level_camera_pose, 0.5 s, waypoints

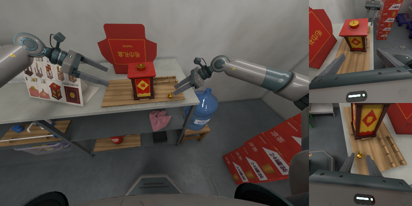R 137 427 495, -65 75 15, 23 0 97, 48. L -255 307 466, 72 64 25, 33 0 -95, 128. Base. Camera 1350, 0 74 67, 100 0 0
R534607374435575515523500597048 L436577366572564525533500405128 B500500500

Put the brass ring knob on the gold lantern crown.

R526620376435575515522500598048
